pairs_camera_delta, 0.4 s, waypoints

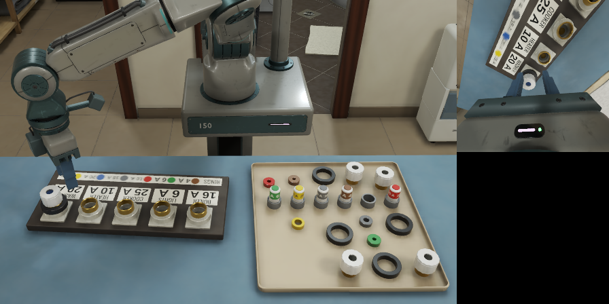R -316 46 883, 0 78 63, 58 51 -63, 39. Base. Camera 710, -1 -77 -64

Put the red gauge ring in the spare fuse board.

position x=+102 y=-17 z=+14 rotation rx=+0.0 ry=-20.3 rz=-16.8 | base forward=+0 left=+0 turn_left=+0.0
